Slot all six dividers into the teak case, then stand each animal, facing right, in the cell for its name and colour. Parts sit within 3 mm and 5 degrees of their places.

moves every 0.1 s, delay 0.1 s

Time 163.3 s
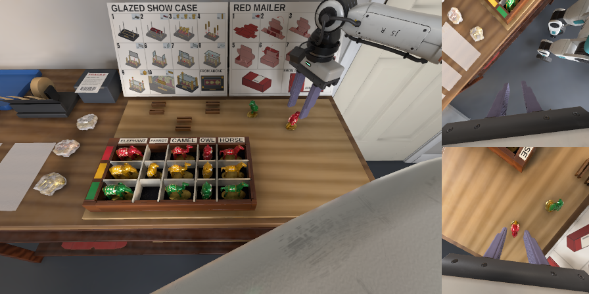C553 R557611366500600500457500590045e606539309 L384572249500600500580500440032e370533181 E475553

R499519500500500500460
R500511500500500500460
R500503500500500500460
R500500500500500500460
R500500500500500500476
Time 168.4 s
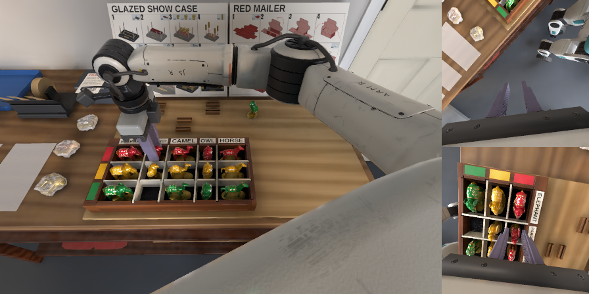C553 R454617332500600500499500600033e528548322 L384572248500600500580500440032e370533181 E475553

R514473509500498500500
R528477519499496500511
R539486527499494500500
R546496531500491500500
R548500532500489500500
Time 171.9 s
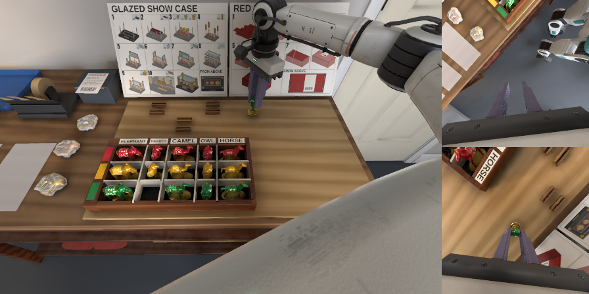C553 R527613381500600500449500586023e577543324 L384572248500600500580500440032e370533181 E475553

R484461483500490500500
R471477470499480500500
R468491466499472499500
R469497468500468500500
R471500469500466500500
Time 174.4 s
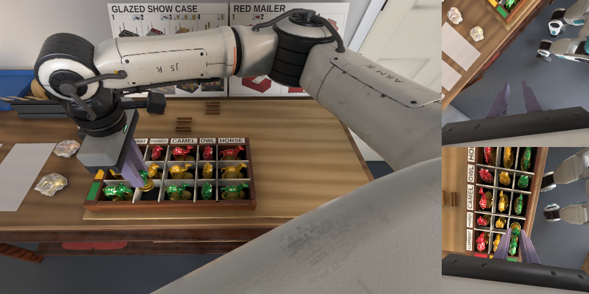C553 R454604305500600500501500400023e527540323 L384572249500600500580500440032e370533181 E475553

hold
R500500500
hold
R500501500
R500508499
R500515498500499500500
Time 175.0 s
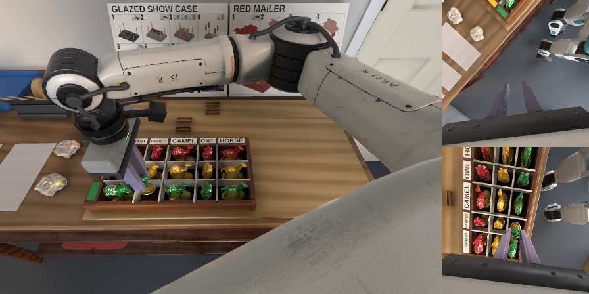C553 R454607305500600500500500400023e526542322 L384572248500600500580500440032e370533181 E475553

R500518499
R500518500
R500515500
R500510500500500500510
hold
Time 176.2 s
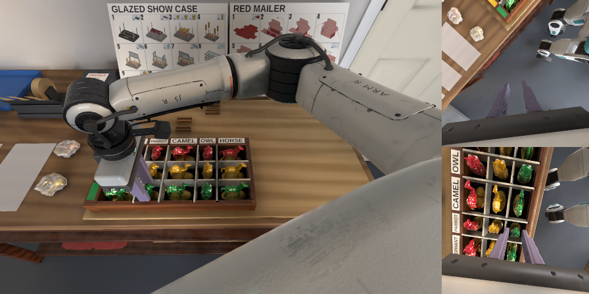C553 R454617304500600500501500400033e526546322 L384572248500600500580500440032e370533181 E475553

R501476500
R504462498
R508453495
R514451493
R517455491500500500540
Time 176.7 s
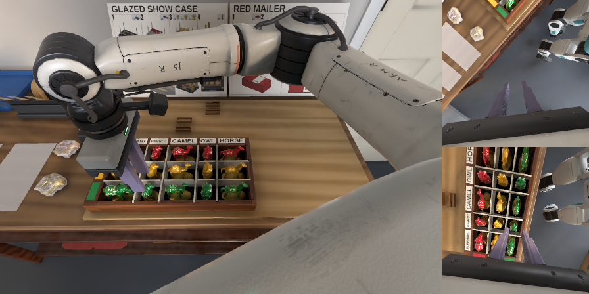C553 R456599303500600500501500400033e528539323 L384572248500600500580500440032e370533181 E475553

R515465492500500500540
R511477495500500499540
R506489497499500499540
R501496499499500500540
R500500500500500500540
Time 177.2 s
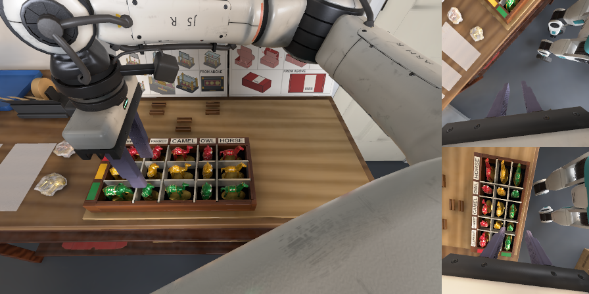C553 R462585300500600500501500400064e532531325 L384572248500600500580500440032e370533181 E475553

R500501500500500500540
R500501500500500500540
R500500500500500500540
R500500500500500500540
R500500500500500500539
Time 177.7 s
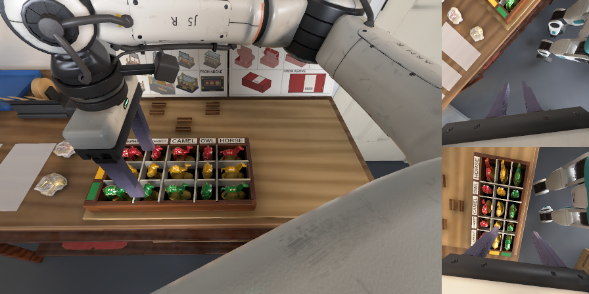C553 R462585300500600500501500400100e532531325 L384572248500600500580500440032e370533181 E475553

hold
hold
hold
R507502505500507500460
R514504511500515500460
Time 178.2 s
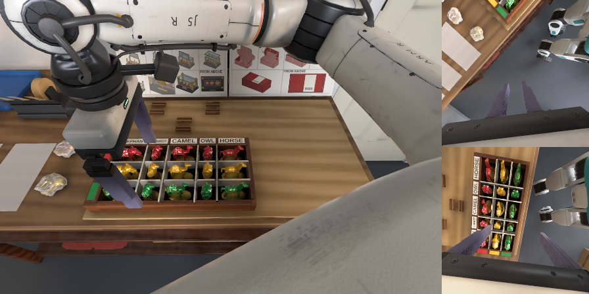C553 R462585300500600500500500400128e532531325 L384572248500600500580500440032e370533181 E475553

R517505514500525500460
R517504513500532500500
R516504512500535499500
R515504512500536499460
R515504512500536500460
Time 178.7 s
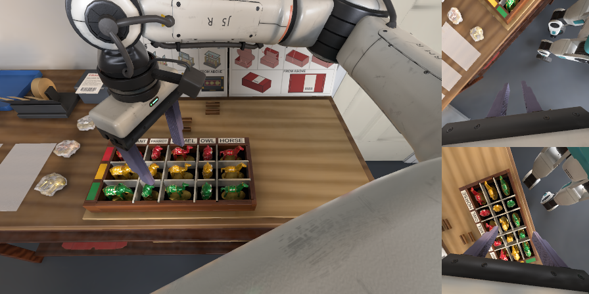C553 R471587307500600500448500415088e542532327 L384572248500600500580500440032e370533181 E475553

R516504512500536500460
R516504512499536500460
R515504512500536500460
R515504512500536500460
R515504512500536500500
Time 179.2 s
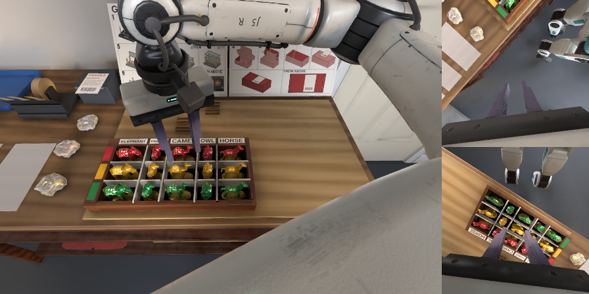C553 R480590313500600500406500467037e552533328 L384572248500600500580500440032e370533181 E475553

R515504512500536500500
R515504512500536499500
R516504512499536500500
R516505512500536500500
R515505511500536500500
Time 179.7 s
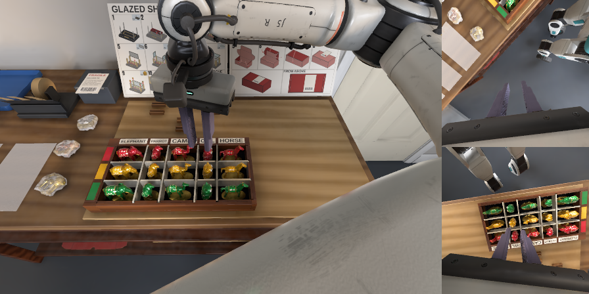C553 R488592320500600500406500535025e562535328 L384572248500600500580500440032e370533181 E475553

R514506511500536500500
R515506512500536500500e516498498
R515507512500536500500
R514507511500536500500
R515509511500536500500
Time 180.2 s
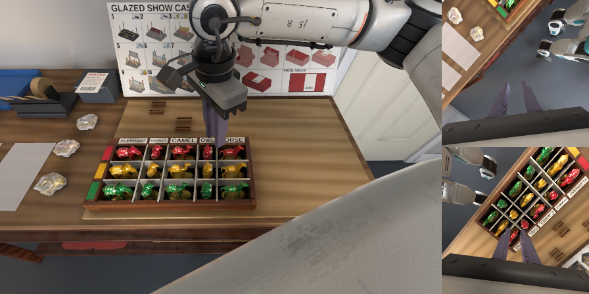C553 R496595326500600500450500587025e571535327 L384572248500600500580500440032e370533181 E475553

R516513512500535500500
R517517513500531500500
R514520511500518500500
R509521507500506500500
R504513503
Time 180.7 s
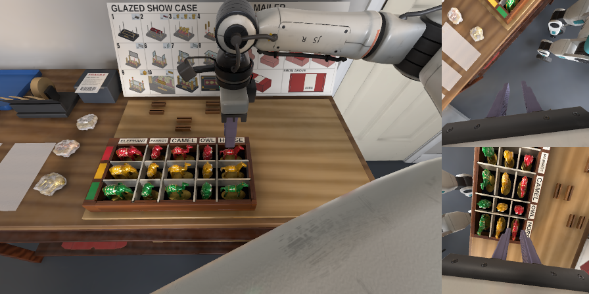C553 R505603332500600500498500600025e579538324 L384572248500600500580500440032e370533181 E475553

R501505501
hold
hold
R499513499
R499525499500499500500
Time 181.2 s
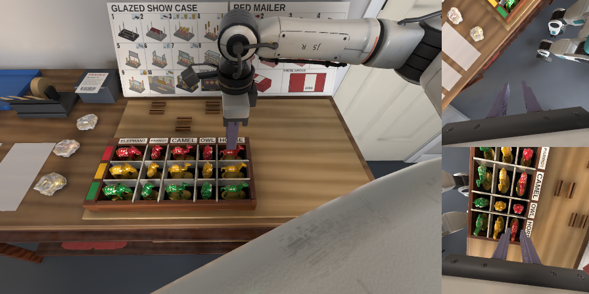C553 R505606333500600500498500600025e580540324 L384572248500600500580500440032e370533181 E475553

R500526499
R500520500
R500511500
hold
R500500500
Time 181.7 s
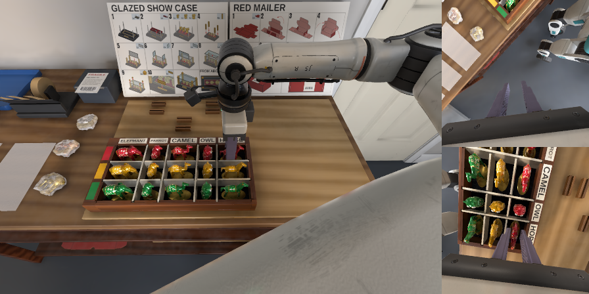C553 R505617333500600500497500600025e580545323 L384572248500600500580500440032e370533181 E475553

R500500500500500500475
hold
hold
hold
hold
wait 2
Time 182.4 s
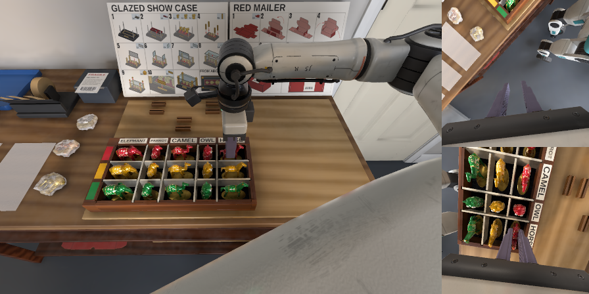C553 R505617333500600500497500600015e580545323 L384572248500600500580500440032e370533181 E475553

hold
R500499500
R501498499
R501499499
R501502500500500500510
R500502501500500500509
hold
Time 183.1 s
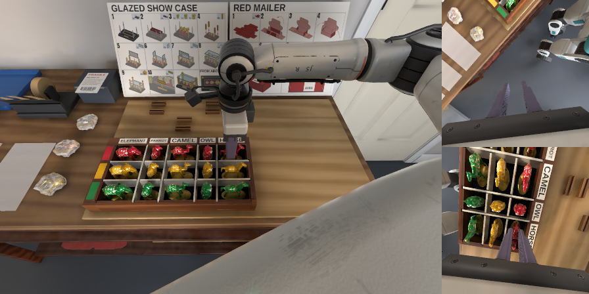C553 R505617332500600500497500600015e580545323 L384572248500600500580500440032e370533181 E475553

R500500500
hold
hold
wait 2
R500489500
R500476500
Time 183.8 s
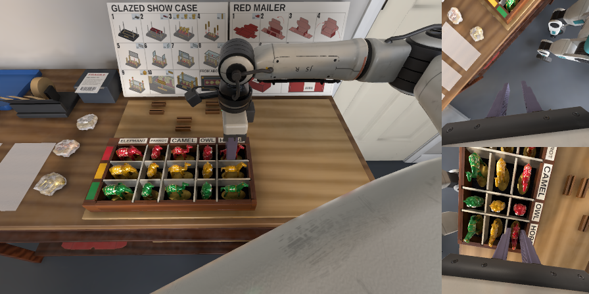C553 R505617332500600500497500600024e580545323 L384572248500600500580500440032e370533181 E475553

R500463500
R500454500
R500450500e498476502
R500452500500500499540
R500462500500500499540
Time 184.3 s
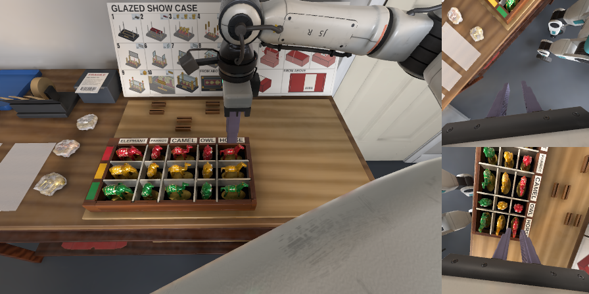C553 R505597332499600500497500600024e580536324 L384572248500600500580500440032e370533181 E475553

R500475499500500500540
R500488500500500500540
R500496500500500500540
R500500500499500500540
R500501500499500500540
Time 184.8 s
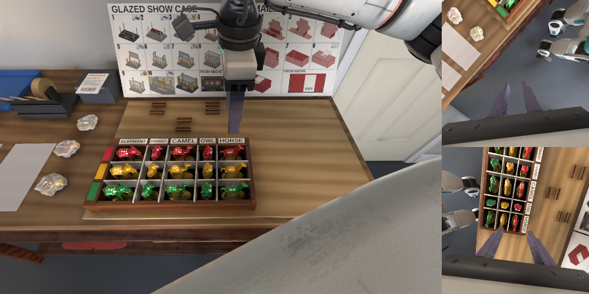C553 R505585332500600501497499600064e579531324 L384572248500600500580500440032e370533181 E475553

R500501500500500500540
R500500500500500500540
R500500500500500500523
hold
hold
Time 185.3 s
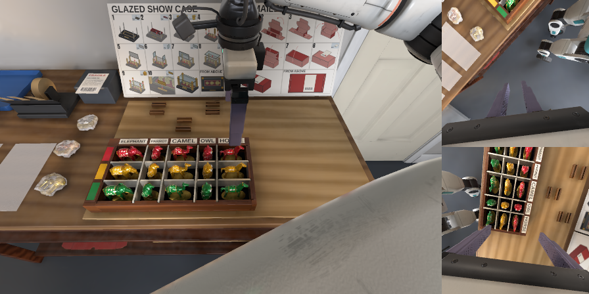C553 R505585332500600500497500600128e579531324 L384572248500600500580500440032e370533181 E475553

hold
hold
hold
hold
hold
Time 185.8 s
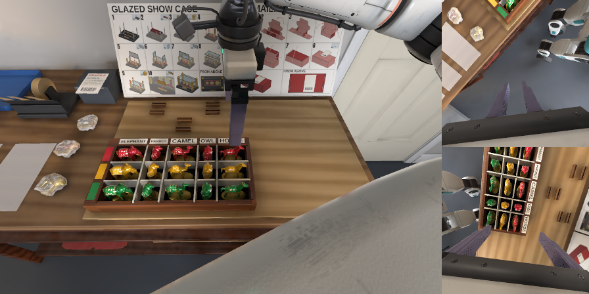C553 R505585332500600500497500600128e579531324 L384572248500600500580500440032e370533181 E475553

hold
hold
hold
hold
hold
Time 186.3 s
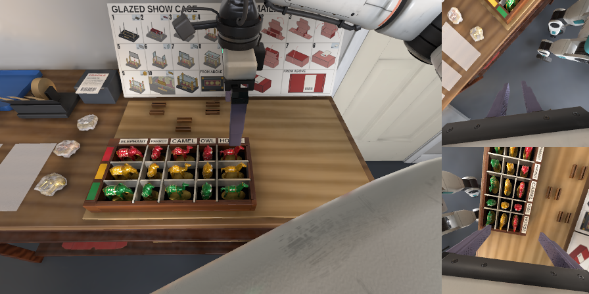C553 R505585332500600500497500600128e579531324 L384572248500600500580500440032e370533181 E475553

done
